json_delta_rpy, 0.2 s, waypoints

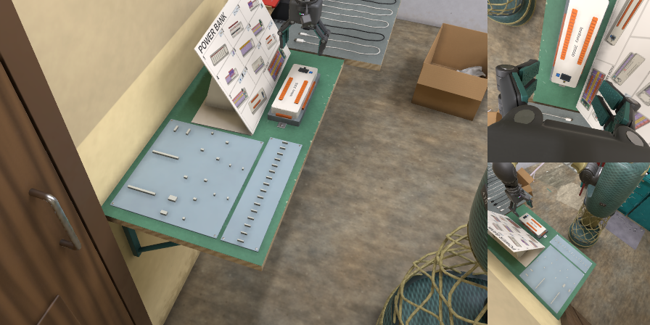R 607 -498 154, 0 0 -100, 96 -28 0, 100. Camera 650 665 926, 8 -67 -74, -100 -9 -3

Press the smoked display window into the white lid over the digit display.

{"done": true}
